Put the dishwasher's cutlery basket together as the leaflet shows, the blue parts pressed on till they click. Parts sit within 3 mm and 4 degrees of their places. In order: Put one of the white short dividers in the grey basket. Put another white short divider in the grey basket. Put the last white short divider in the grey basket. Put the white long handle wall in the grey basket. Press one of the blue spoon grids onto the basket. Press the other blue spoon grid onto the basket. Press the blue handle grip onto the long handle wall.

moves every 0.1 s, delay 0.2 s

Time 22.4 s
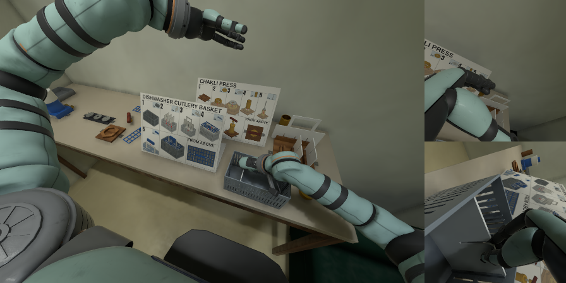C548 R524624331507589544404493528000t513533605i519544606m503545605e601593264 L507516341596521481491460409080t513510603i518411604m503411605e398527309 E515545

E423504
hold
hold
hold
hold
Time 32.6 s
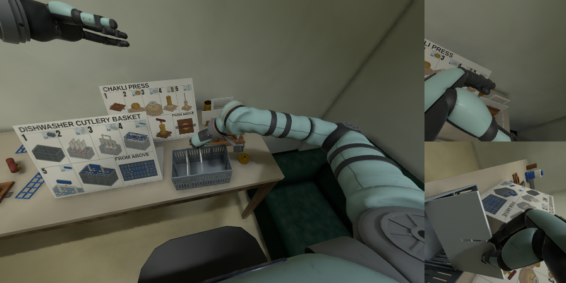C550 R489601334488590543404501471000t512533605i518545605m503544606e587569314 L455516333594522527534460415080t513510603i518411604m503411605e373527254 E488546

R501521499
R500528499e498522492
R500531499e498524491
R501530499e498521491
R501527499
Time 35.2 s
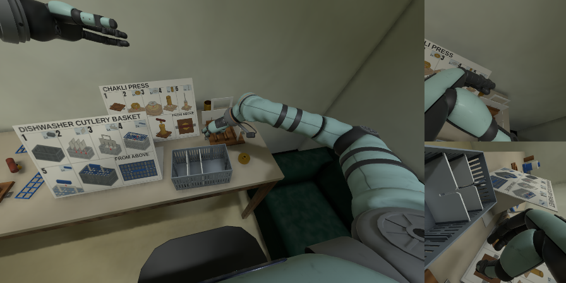C550 R503604354486589543404498473026t513520605i518559605m503559605e595569310 L455516333594522527534460415080t513510603i518411604m503411605e373527254 E488546

R529499540501503501500
R529499540501503501500
R529500539501502501500
R528503538501502501500
R526509535501502501500
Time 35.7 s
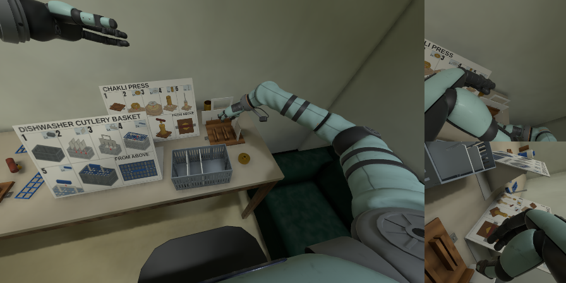C550 R519604377485589544403495477026t513520605i518559605m503559605e595569310 L455516333594522527534460415080t513510603i518411604m503411605e373527254 E488546

R521515529501502501500
R513518519
R506517508
R502510501
R501502499500501500500
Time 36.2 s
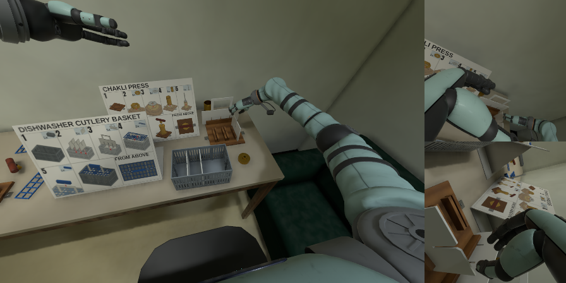C550 R532611394483588544403492479026t513520605i518559605m503559605e586571314 L455516333594522527534460415080t513510603i518411604m503411605e373527253 E488546

hold
hold
R498504499500500499500t500503500i500498500m501497500
R497509498501500499500t500506500i500496500m501495500
R498513498501500499500m500495500
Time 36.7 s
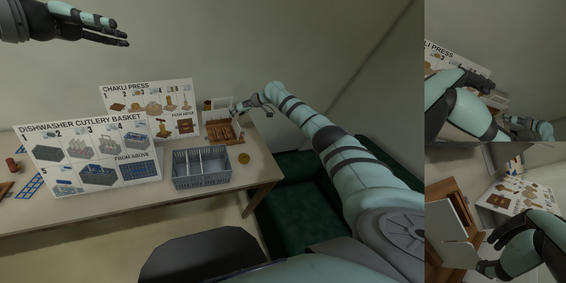C550 R533614395484588544402492480026t513520605i518559605m503559605e584573314 L455516333594522527534460415080t513510603i518411604m503411605e373527254 E488546

R500514499t500505500i500496500m500495500
R501512499t500504500i500496500m500495500
R500508498t500504500i500496500m500495500
Rt500505500i500496500m500495500
Rt500505500i500496500m500495500
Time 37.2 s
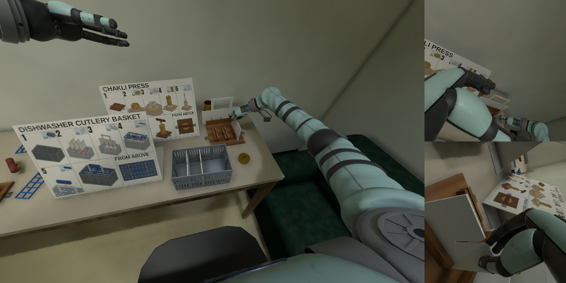C550 R532621395485588545402494480013t513527605i518553605m504552605e582576314 L455516333594522527534460415080t513510603i518411604m503411605e373527253 E488546

Rt500505500i500495500m500495500
Rt500505500i500495500m500495500
Rt500501500i500495500m500499500
R501499499i500495500
Rt500505498i499499499m500497498
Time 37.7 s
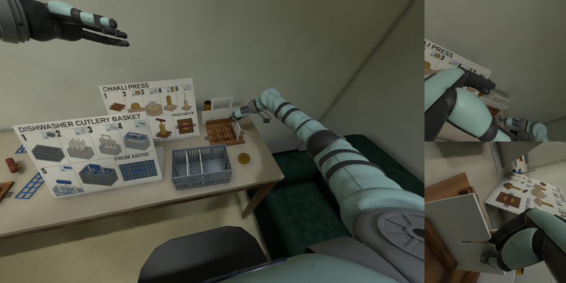C550 R532622395485588545402494480002t513532605i518547605m503546606e582576314 L455516333594522527534460415080t513510603i518411604m503411605e373527254 E488546

Rt501510497i499497498m500496498
Rt501511496
Rt501510497i500496498
R500496498
R500487498m500496498
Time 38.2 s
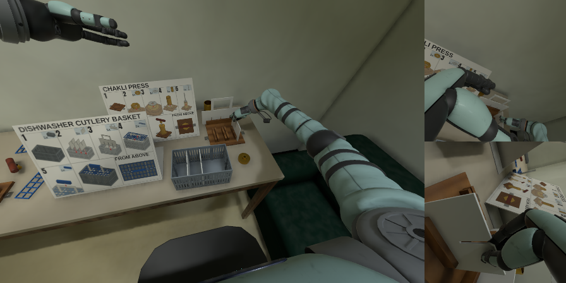C550 R532623395485588545402494480000t513534605i517545605m503545605e582576314 L455516333594522527534460415080t513510603i518411604m503411605e373527254 E488546

R500477499
R500471499
R499467498
R498463495
R495462490
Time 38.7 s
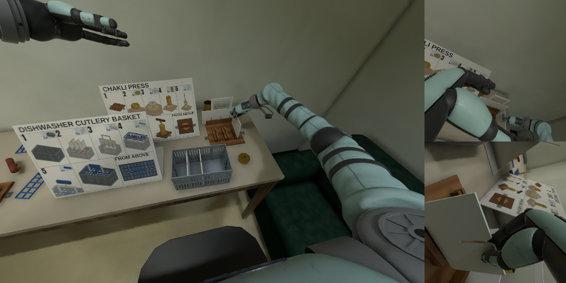C550 R532615395485588545402494480000t513534605i518546605m503545605e584573314 L455516333594522527534460415080t513510603i518411604m503411605e373527253 E488546

R490466478500501500500
R484472466e523488491
R481480459e523489489
R479486456499500501500e519494489
R478489455499501501500e515495491
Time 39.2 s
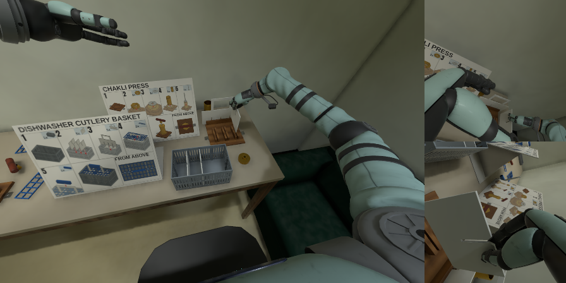C550 R527597386486588546402495481000t513534605i518546605m503545605e594565312 L455516333594522527534460415080t513510603i518411604m503411605e373527253 E488546

R478490455
R478490455
R478490455499500501500
R478490455499501501500
R478491455
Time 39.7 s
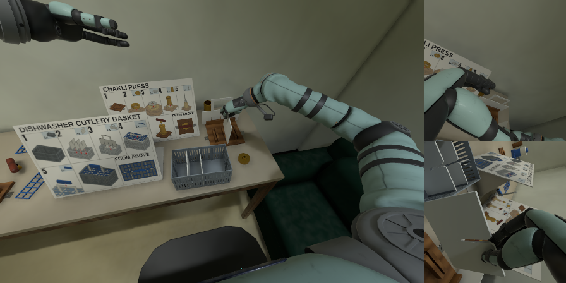C550 R516591362487588546402494483000t513534605i518546605m503545605e603561307 L455516333594522527534460415080t513510603i518411604m503411605e373527254 E488546

R480495458500500500500
R482499464500500500500
R487506474
R493511485
R498508493
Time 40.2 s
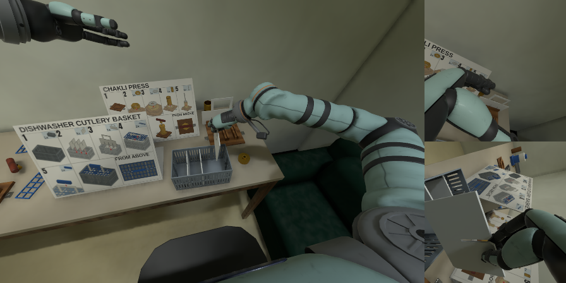C550 R504588340487588546401494484000t513534605i518546605m503545605e602559308 L455516333594522527534460415080t513510603i518411604m503411605e373527254 E488546

hold
hold
hold
R500501499499498498500
R501504499499495496500
